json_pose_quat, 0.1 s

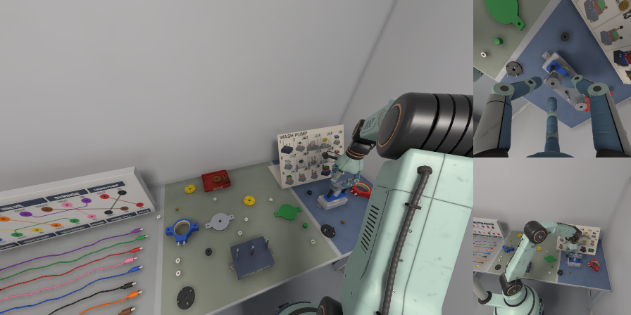R 352 -388 174, 0 1 -100, 23 -97 -1, 38, tips 0 -27 147, 24 13 147, -23 13 147. Base. Camera 52 183 700, 73 -24 -64, -32 -95 0
{"arm": {"position": [0.352, -0.388, 0.174], "rotation": [0.003, -0.993, -0.116, 0.001], "gripper": 0.038, "thumb": [0.000, -0.027, 0.147], "index": [0.024, 0.013, 0.147], "middle": [-0.023, 0.013, 0.147]}, "base": [0.000, 0.000, 0.000]}

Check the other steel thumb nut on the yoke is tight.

{"arm": {"position": [0.353, -0.388, 0.168], "gripper": 0.032, "thumb": [0.000, -0.022, 0.147], "index": [0.019, 0.010, 0.147], "middle": [-0.019, 0.010, 0.147]}}
